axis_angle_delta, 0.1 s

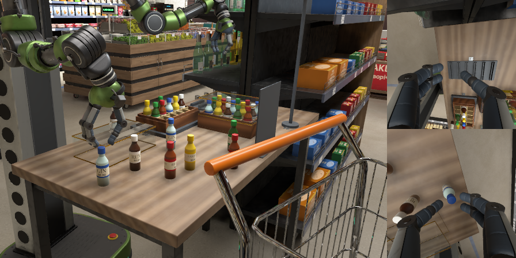R 487 -345 965, -7 -16 -98, -43 -89 17, 32, tips 0 -25 145, 12 24 147, -12 24 147. L 483 617 1101, -15 5 -99, 93 -34 -16, 32, tips 0 26 145, 12 -24 147, -12 -24 147. Base. Camera 1004 -1033 1283, -35 88 -32, 93 37 3

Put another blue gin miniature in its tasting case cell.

right position: 0.0 0.1 -1.2; gripper: 2.5; thumb: 0.0 0.4 0.0; index: 0.0 -0.5 0.0; middle: 0.0 -0.5 0.0
left position: 0.0 0.0 0.0; gripper: 3.3; thumb: 0.0 0.0 0.0; index: 0.0 -0.1 0.0; middle: 0.0 0.0 0.0
base: 0.0 0.0 0.0
